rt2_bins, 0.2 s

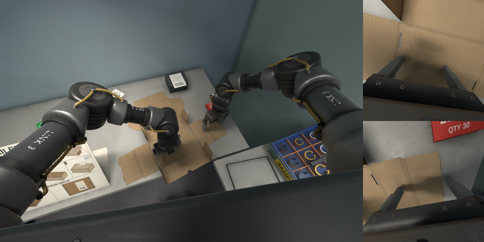R 536 -247 21, -1 3 -100, 34 -94 -3, 110. L 434 15 16, 20 7 -98, 32 -95 0, 100. Base. Head -9 57. Camera 116 -10 757, 54 -8 -84, -15 -99 0

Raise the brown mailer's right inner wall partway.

0 127 129 123 128 128 128 0 128 128 128 128 128 128 22 128 128 128 128 128
